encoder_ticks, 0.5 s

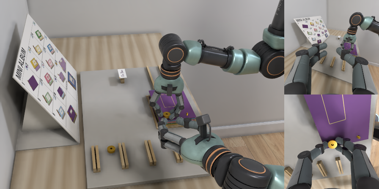R joints 0 -4 106 -4 -105 -169, 412 -221 861, 0 0 -100, -98 21 0, 18, tips 0 -18 146, 12 18 147, -12 17 147. L joints -1 5 106 79 -76 18, 474 41 1045, 28 -94 -20, -96 -29 0, 23, tips 0 21 145, 12 -20 146, -12 -19 146. Torso joints 812. Base. Camera 669 601 1554, -17 -79 -59, -98 19 3
2043,2004,3252,2001,853,126,18,0,-18,146,12,18,147,-12,17,147,2035,2104,3252,2948,1185,2258,23,0,21,145,12,-20,146,-12,-19,146,812,0,0,2048

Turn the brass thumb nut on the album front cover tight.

2041,2006,3251,2005,855,175,0,0,6,134,12,0,139,-12,0,139,2035,2104,3253,2947,1185,2259,23,0,21,145,12,-20,146,-12,-19,146,812,0,0,2048
